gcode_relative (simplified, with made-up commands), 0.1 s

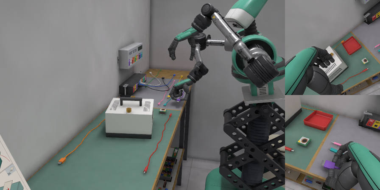R 408 124 27, -1 45 -89, 100 0 -1, 7, tips 18 31 106, 18 62 108, 7 44 66, -10 42 59, -21 41 53. L 373 332 307, 0 0 -100, -100 0 0, 61, tips 15 -9 125, 21 -85 126, 4 -85 125, -12 -86 122, -27 -87 110. Base. Camera 218 1621 538, 24 -92 -30, -97 -26 1

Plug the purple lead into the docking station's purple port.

T1 G91 G1 X10.1 Y-12.8 Z5.7 A0.0 B0.0 C-3.3 S0.0
T1 M100 (thumb) 0.0 1.0 -0.9
T2 G91 G1 X0.0 Y0.0 Z0.0 A0.0 B0.0 C0.0 S60.7
